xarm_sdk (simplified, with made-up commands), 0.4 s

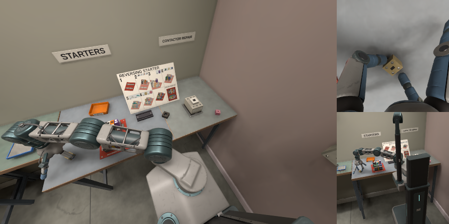R 440 578 34, 0 0 -100, 70 71 0, 42, tips 0 -31 157, 124 0 138, 0 31 157, -124 0 138. Base. Camera 10 133 692, 58 -25 -78, -40 -92 0
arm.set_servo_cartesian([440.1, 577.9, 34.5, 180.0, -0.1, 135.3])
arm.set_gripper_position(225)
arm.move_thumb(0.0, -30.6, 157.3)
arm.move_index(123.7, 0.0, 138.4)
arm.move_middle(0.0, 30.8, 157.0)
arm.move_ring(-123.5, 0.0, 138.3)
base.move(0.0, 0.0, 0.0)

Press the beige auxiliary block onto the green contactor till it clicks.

arm.set_servo_cartesian([439.7, 577.3, 26.2, 179.8, 0.3, 135.4])
arm.set_gripper_position(66)
arm.move_thumb(0.0, -13.2, 151.6)
arm.move_index(121.7, 0.0, 140.5)
arm.move_middle(0.0, 8.1, 148.6)
arm.move_ring(-121.0, 0.0, 140.8)
